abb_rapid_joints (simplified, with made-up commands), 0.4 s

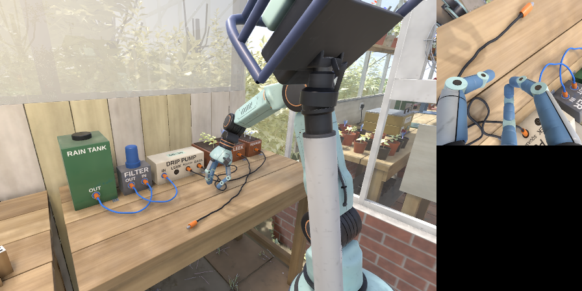R joints 16 1 110 33 59 -54, 418 -4 96, 16 39 -91, 91 29 28, 19, tips 0 -36 147, 8 4 147, -7 4 147. Torso joints 134. Base. Camera -129 603 527, 61 -72 -32, -76 -65 1
MoveAbsJ [15.7,0.8,110.5,33.3,59.1,-53.7], v10, fine, tool0;
g_MoveTo 19.3;
Set_thumb [0.0,-36.1,146.6];
Set_index [7.5,4.1,146.9];
Set_middle [-7.3,3.6,146.6];
Set_torso [134.3];
Set_base [0.0,0.0,0.0];

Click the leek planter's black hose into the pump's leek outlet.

MoveAbsJ [4.1,0.4,115.6,40.7,59.3,-32.5], v300, fine, tool0;
g_MoveTo 18.6;
Set_thumb [0.0,-36.7,146.3];
Set_index [7.1,4.2,146.7];
Set_middle [-6.9,4.0,147.1];
Set_base [-0.1,0.0,0.0];
